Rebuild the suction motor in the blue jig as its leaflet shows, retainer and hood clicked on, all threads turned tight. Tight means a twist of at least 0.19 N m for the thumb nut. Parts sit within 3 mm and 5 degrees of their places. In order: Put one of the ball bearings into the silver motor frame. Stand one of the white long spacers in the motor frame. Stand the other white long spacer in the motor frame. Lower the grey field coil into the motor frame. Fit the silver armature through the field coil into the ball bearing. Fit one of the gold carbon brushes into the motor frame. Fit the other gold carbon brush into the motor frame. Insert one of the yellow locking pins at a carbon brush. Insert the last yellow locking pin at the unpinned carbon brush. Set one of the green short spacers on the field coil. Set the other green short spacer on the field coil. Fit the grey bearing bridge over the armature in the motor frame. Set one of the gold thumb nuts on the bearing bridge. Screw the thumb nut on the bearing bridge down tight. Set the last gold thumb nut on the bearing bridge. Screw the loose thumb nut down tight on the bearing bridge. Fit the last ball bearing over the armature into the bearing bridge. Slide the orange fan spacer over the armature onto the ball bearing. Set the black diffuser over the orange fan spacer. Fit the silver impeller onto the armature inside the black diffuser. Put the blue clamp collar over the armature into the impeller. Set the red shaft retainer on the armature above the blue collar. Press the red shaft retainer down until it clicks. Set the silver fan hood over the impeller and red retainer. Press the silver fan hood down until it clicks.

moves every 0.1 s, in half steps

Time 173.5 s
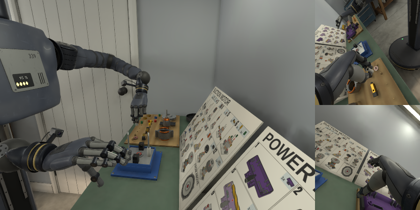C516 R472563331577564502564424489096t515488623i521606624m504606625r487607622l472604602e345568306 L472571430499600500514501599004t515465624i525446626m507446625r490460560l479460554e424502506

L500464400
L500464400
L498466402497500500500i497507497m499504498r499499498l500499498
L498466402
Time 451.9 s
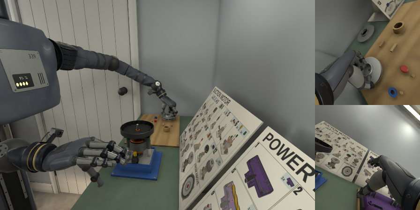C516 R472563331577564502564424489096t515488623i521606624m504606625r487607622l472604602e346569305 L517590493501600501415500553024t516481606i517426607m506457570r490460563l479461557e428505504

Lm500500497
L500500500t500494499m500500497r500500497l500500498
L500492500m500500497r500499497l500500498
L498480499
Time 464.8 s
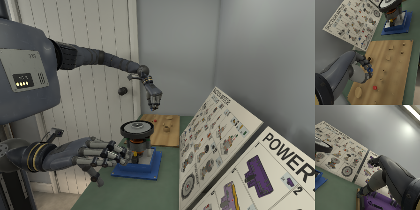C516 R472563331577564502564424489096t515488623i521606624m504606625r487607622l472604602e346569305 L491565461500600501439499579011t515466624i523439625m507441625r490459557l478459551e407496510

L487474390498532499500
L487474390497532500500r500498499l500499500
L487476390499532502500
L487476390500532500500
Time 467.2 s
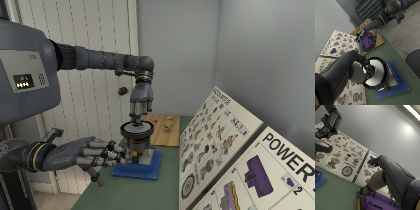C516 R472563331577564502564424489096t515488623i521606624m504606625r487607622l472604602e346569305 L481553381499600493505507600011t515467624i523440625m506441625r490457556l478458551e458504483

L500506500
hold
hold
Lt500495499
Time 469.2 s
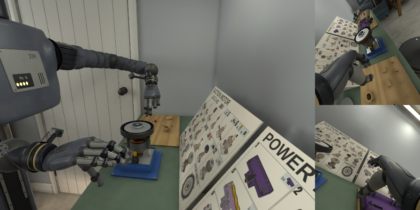C516 R472563331577564502564424489096t515488623i521606624m504606625r487607622l472604602e346569305 L488563435500600497496503600027t515474624i524431625m507432625r490459565l478461559e428502504

L513540597503494500500r500501501
L513540600503494500500
L513540600503494500500
L513540600504496501500
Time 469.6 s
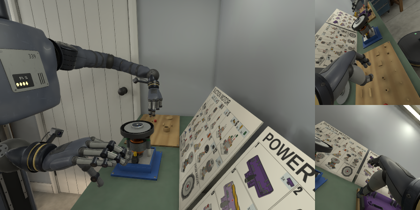C516 R472563331577564502564424489096t515488623i521606624m504606625r487607622l472604602e346569305 L491571456500600498491502600027t515474624i524431625m507432625r490460566l478461559e422502506

L512540598504496501500
L513538597503496500500
L511536590503496500500
L508528570
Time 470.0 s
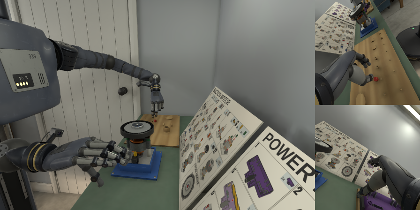C516 R472563331577564502564424489096t515488623i521606624m504606625r487607622l472604602e346569305 L493579476499600500489500599027t515474624i524431625m507432625r490460566l478461559e421503507

L507520549e512498497
L504510524e505500497
L502502507501498498500e504498501
L498502499e497498500
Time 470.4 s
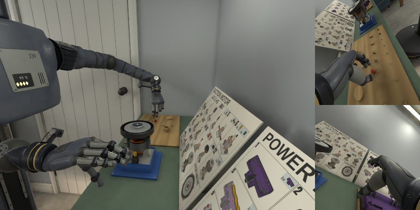C516 R472563331577564502564424489096t515488623i521606624m504606625r487607622l472604602e346569305 L494582481500600500488500599027t515474624i524431625m507432625r490460566l478461559e423503506

hold
hold
L501514498
L502526497499500502500
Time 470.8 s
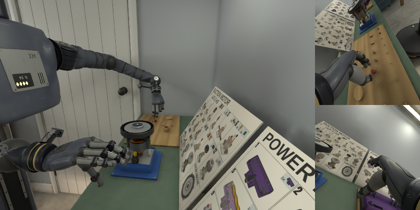C516 R472563331577564502564424489096t515488623i521606624m504606625r487607622l472604602e346568305 L494583480500600500488500599027t515474624i524431625m507432625r490460566l478461559e423504506

L501530498
L500528500
L498526499
L500522500
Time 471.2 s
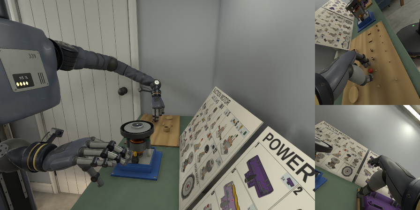C516 R472563331577564502564424489096t515488623i521606624m504606625r487607622l472604602e346569305 L494589480499600500488500599027t515474624i524431625m507432625r490460566l478461559e425506505

L500514500
hold
hold
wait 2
Lt500498500i500504500m500504500
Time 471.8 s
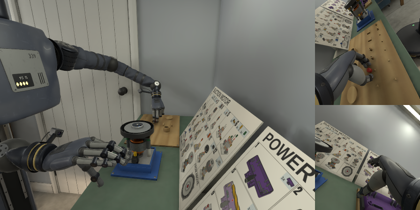C516 R472563331577564502564424489096t515488623i521606624m504606625r487607622l472604602e346569305 L494590480499600500488500599027t515474624i524431625m507432625r490460566l478461559e426507505

L500498500500502500500t500497500i500505500
Lt500497501i500505500m500504500
Lt500497501i500505500m500505500
L501500498500502500500t500497500i500505500
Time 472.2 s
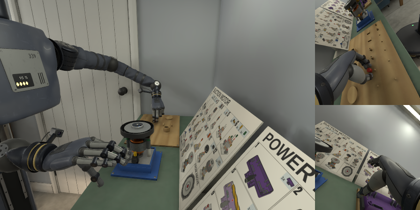C516 R472563331577564502564424489096t515488623i521606624m504606625r487607622l472604602e346569305 L494590480499600500489500599018t515471625i524438626m507438625r490460566l478461559e426507505

Lt500495500i500505500m500505500
L500500500t500495500i500506500m500505500
L500496500t500495500i500506500m500505500
L498478499t500500499i500506500m499500500
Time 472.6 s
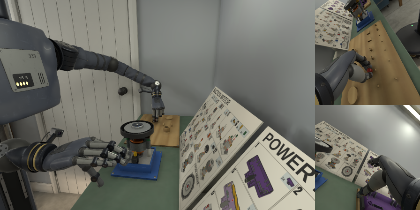C516 R472563331577564502564424489096t515488623i521606624m504606625r487607622l472604602e346569305 L494590480499600500489500599010t515468625i524443626m507442626r490460566l478461559e426507504

L499454494500498500500t501495498i500502499m500501499
L497430478t501490497i499503498m500503498r500499498l501500498
L493418457500500500500t501489497r500500497
L489424433500504500500t501491498r500500497l501500497
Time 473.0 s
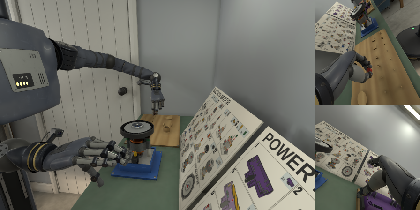C516 R472563331577564502564424489096t515488623i521606624m504606625r487607622l472604602e346569305 L494575473500600500489500599008t515466624i524443626m507442625r490460564l479461558e422502507

L487438413499506502500i499504498r500500497
L487454400497506500500i499505498m499504498r500500497l500500498
L488466396r500500497l500500498
L486470395498504499500r500500497l500500498
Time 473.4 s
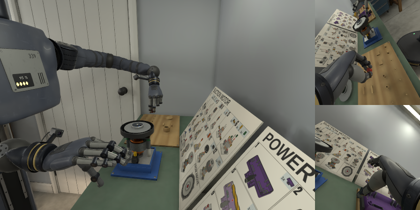C516 R472563331577564502564424489096t515488623i521606624m504606625r487607622l472604602e346569305 L491565452500600499493501600007t515466624i524443625m506442625r490460561l479461555e421501507

L486470395499506502500t501492498r500500497l500499498e526500493
L486470395499506502500l500499498e534498489
L486472395497506500500t501491498r500499498l500499498
L485472394498506499500l500499498
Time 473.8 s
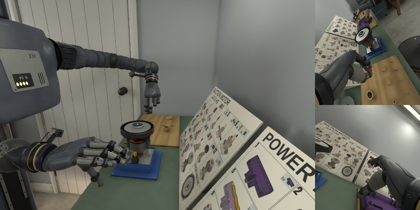C516 R472563331577564502564424489096t515488623i521606624m504606625r487607622l472604602e346569305 L487559430499600499497501600007t515465624i524443625m506442625r490460558l479459552e428501504

L485472394498506499500t501491497
L486472395497506500500i498505498r499499499l500499499
L486472395499506502500m500504499
L486472395500506500500e567500456
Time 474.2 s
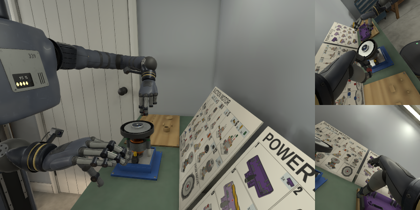C516 R472563331577564502564424489096t515488623i521606624m504606625r487607622l472604602e346569305 L484553407499600498502502600007t515465624i523443625m506442625r490459557l478458551e441503498

Re501500498 L486472395498506499500t501490497i499506498r500498499e568494452
L485476396m500505498e567494448
L484482401497502500500e564498441
L489494420
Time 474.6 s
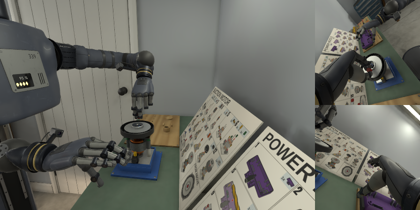C516 R472563331577564502564424489096t515488623i521606624m504606625r487607622l472604602e346569305 L481549386499600497505503600007t515465624i524443625m506443625r490457556l478458551e455502486

L494506447500502500500
L497508475
hold
hold
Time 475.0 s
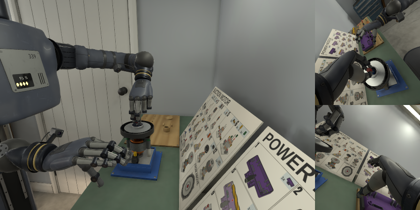C516 R472563331577564502564424489096t515488623i521606624m504606625r487607622l472604602e346569305 L481550381499600498505502600007t515465624i524443625m506443625r490457556l478458551e460503481

hold
L496504502495500493500
L493508502491500488500
L493510502493500489500
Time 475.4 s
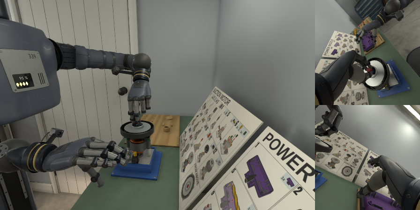C516 R472563331577564502564424489096t515488623i521606624m504606625r487607622l472604602e346569305 L480551381504600494505506600007t515465624i524443625m506443625r490457556l478458551e458504483

L496510502497500495500
L500510500
L500508500
hold
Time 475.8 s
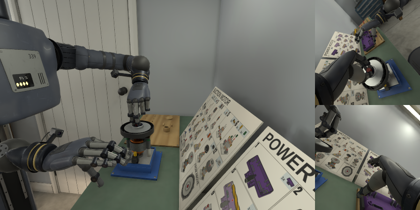C516 R472563331577564502564424489096t515488623i521606624m504606625r487607622l472604602e346569305 L480553381506600493505507600007t515465624i524444625m506443625r490457556l478458551e457505484

hold
hold
hold
Lt500492498i499504499m500503499
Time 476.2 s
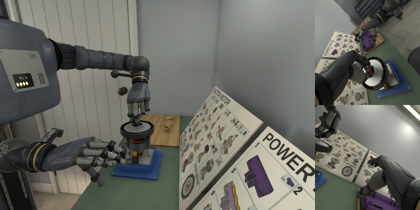C516 R472563331577564502564424489096t515488623i521606624m504606625r487607622l472604602e346569305 L480553381506600493505507600007t515465624i524444625m506443625r490457556l478458551e457505484

L500500500500502500500t500497499i500501499m500501499
Lt500501500i500499500m500499500
Lt500502500i500498500m500498500
L500490497t500504500i500497500m500497500
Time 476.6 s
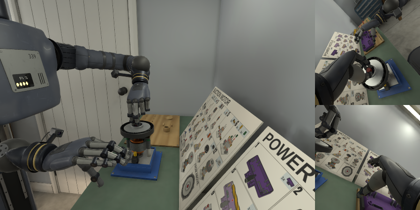C516 R472563331577564502564424489096t515488623i521606624m504606625r487607622l472604602e346569305 L480553381505600493506507600010t515466624i524442625m506441625r490457556l478458551e457505484

L500482497502498501500t500505500i500495500m500496500
L501484488505498504500t500507500i500492500m500493500r500502503l501502502
L500490480508500506500t500504500m500495500r500503504l501503503
L503496474508500506500r500501505l501502506
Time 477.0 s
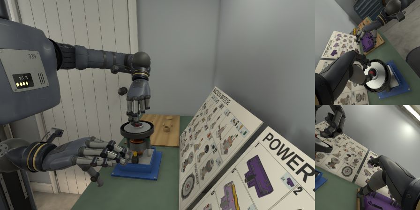C516 R472563331577564502564424489096t515488623i521606624m504606625r487607622l472604602e346569305 L480550379502600497505503600024t514473624i524434625m506434625r490459559l479461553e460503481

L503500477508500506500i500499500r500501503l500501505
L503500487r500500502
L501500496r500500502l500500502
L500500500500500500500r500500502l500500502
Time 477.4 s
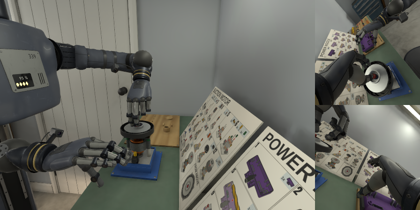C516 R472563331577564502564424489096t515488623i521606624m504606625r487607622l472604602e346569305 L480550376500600500505500600024t514473624i524434625m506434625r490459563l478461558e463503477

Lr500500502
Lr500500502
L498504499r500500502
L497508498r500500502
L498512499
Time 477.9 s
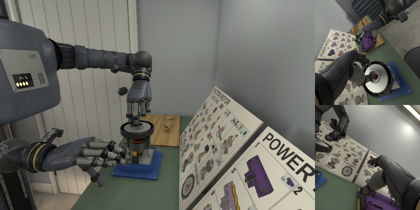C516 R472563331577564502564424489096t515488623i521606624m504606625r487607622l472604602e346569305 L480550376500600500505500600024t514473624i524434625m506434625r490460565l478461559e463503476

L498520499
L500526500
L500530500t501499501
L502532501
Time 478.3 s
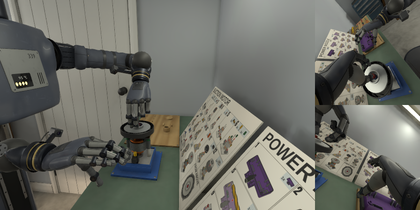C516 R471562331577564502564424489096t515488623i521606624m504606625r487607622l472604602e346569305 L480551376501600500505500600024t514473624i524434625m506434625r490460566l478461559e464504476

L502536501
Lt502499501
hold
L502528501
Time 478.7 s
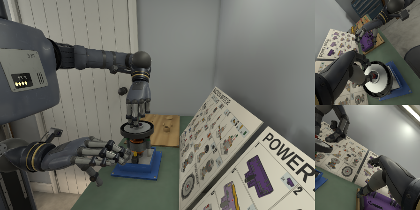C516 R471562331577564502564424489096t515488623i521606624m504606625r487607622l472604602e346569305 L480551376502600501505499600024t515473624i524434625m506434625r490460566l478461559e464503476

L500518500e496502505
L500506500
L500498500t501500501
L499496502
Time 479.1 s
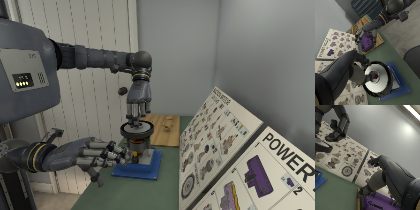C516 R472563331577564502564424489096t515488623i521606624m504606625r487607622l472604602e346569305 L480551376500600501506499600023t516473625i524434625m506434625r490460566l478461559e464502476

hold
hold
hold
Lt499500499
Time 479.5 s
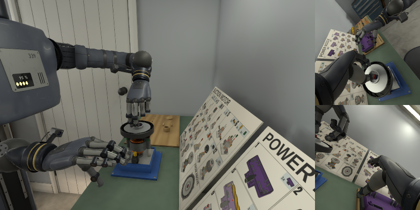C516 R472562331577564502564424489096t515488623i521606624m504606625r487607622l472604602e346568305 L480550376500600500505500600023t516473625i524434625m506434625r490460566l478461559e464502476

L503494502
L508478506
L519468520
L537470540
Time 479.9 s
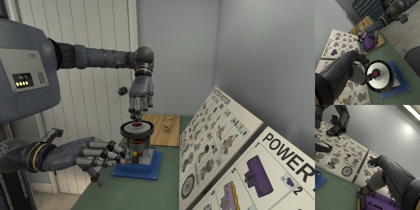C516 R472562331577564502564424489096t515488623i521606624m504606625r487607622l472604602e346568305 L483546379500600500505500600023t515473624i524434625m506434625r490460566l478461559e463501477

L546480549
L541488542
L527494527
L511498511
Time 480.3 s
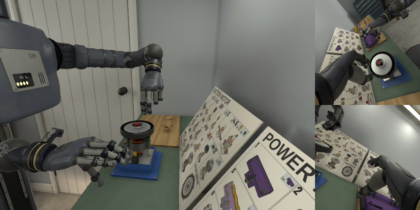C516 R472563331577564502564424489096t515488623i521606624m504606625r487607622l472604602e346568305 L490543387500600500505500600023t515473624i524434625m506434625r490460566l478461559e460501481

hold
hold
hold
Lt500502500i500497500m501499500
Lt500514502i501482500m501490501r500500504l501500501
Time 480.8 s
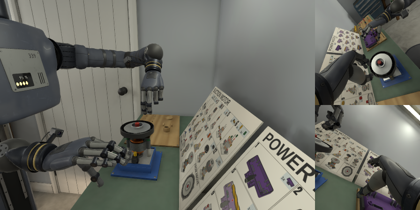C516 R472563331577564502564424489096t515488623i521606624m504606625r487607622l472604602e346568305 L490543387500600500505500600024t515473624i524433625m506434625r490460566l478461559e460501481

Lt498536499i499464497m500469499r498493526l501501512
Lt499551489i498449487m499454493r495461547l497483539
Lt500548482i497456483m498452485r498419536l492441541
Lt499530483i498472485m498469487r499418511l489419515
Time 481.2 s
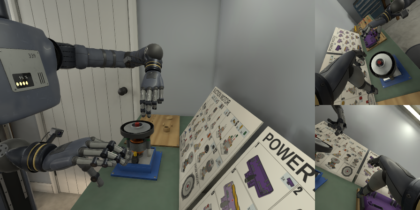C516 R472563331577564502564424489096t515488623i521606624m504606625r487607622l472604602e346568305 L490543387500600500505500600096t514522617i522382615m506389619r489423614l476444599e460501481

Lt501513490m498482489l492434488
Lm499491494r500480491l499470482
Lt502502498l502491491
L503498510500498500500t501495505i500506505m500504504r500504504l502499498
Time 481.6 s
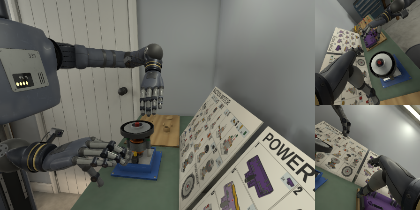C516 R472563331577564502564424489096t515488623i521606624m504606625r487607622l472604602e346568305 L490543386500600500505500600096t515536607i521370607m504370608r487369605l470380589e460501481

L507494526500496500500t500496505r500506505l501500500
L512496553500490500500t500496504
L518508580500482500500t500498501m500501500e452498548
L522520599500478500500t500500499m500501501e436500559
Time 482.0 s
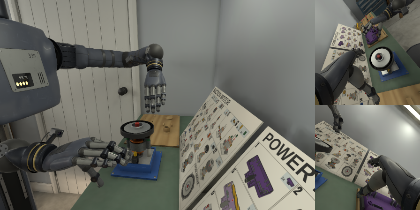C516 R472563331577564502564424489096t515488623i521606624m504606625r487607622l472604602e346568305 L493543397500600500498500600096t515531612i521376612m504375613r487375610l471380589e454500488

Re500502500 L523528607500474500500t500500499i500501500e433500556
L524530608500470500500t500497502i500503502m500502502e433498549
L525532607502466501500t500500501i499500500m500501500
L528530604500464500500t500499500m500501500
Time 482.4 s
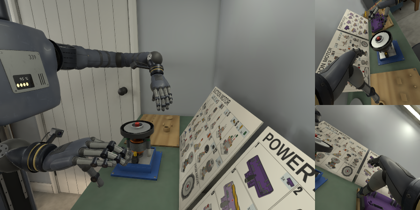C516 R472563331577564502564424489096t515488623i521606624m504606625r487607622l472604602e346569305 L498549420500600500476500597096t515529613i521378614m504377614r487375610l471380589e439500499

L529532602500464500500t500501500i500498499m500499500
L536536600500462500500m500499500
L548542591501462498500
L565548576503462500500
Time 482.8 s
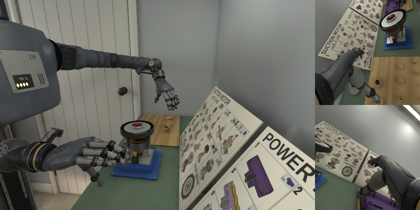C516 R472562331577564502564424489096t515488623i521606624m504606625r487607622l472604602e346569305 L506557441500600499451501587096t515530613i521376613m504376614r487375610l471380589e429501504

L578552559502462501500
L589554539500462500500e543512478
L594556523500464500500
L598554511501466498500
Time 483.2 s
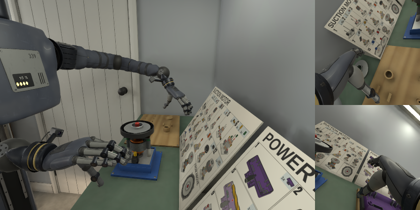C516 R472562331577564502564424489096t515488623i521606624m504606625r487607622l472604602e346568305 L524568451499600499429500570096t515530613i521376613m504376614r487375610l471380589e437504499

L599556504501468498500
L600554502501472498500
L597552503501476498500
L586546501501480498500
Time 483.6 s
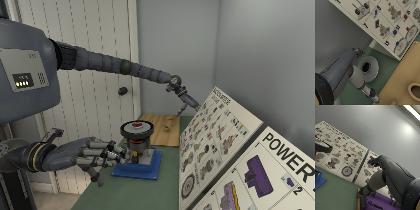C516 R472563331577564502564424489096t515488623i521606624m504606625r487607622l472604602e346568305 L545580453499600500415500553096t515530613i521376613m504376614r487375610l471380589e452512487

L567536499501486498500e550520440
L542522498501492498500
hold
L504500498
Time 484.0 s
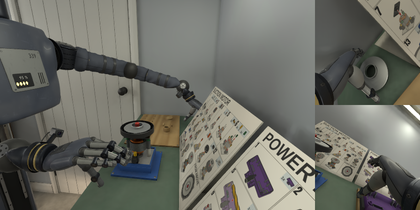C516 R472563331577564502564424489096t515488623i521606624m504606625r487607622l472604602e346568305 L554586453499600500412500547096t515530613i521376613m504376614r487375610l471380589e460515478

hold
L501500498
hold
L500506497
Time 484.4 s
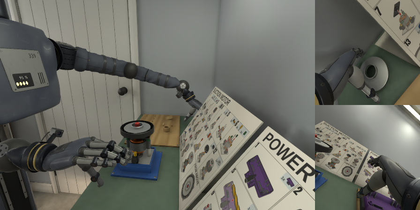C516 R472563331577564502564424489096t515488623i521606624m504606625r487607622l472604602e346568305 L555586453500600500412500547096t515530613i521376613m504376614r487375610l471380589e460515478

L498518496500498500500
L497528495
L498530496
L500526497501500498500
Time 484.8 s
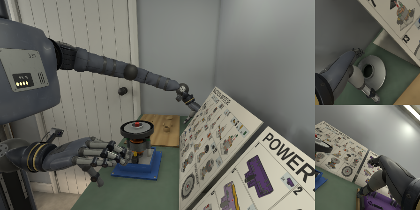C516 R472563331577564502564424489096t515488623i521606624m504606625r487607622l472604602e346568305 L554590452500600500411500546096t515530613i521376613m504376614r487375610l471380589e460517477

L500524497
L500518500
hold
hold
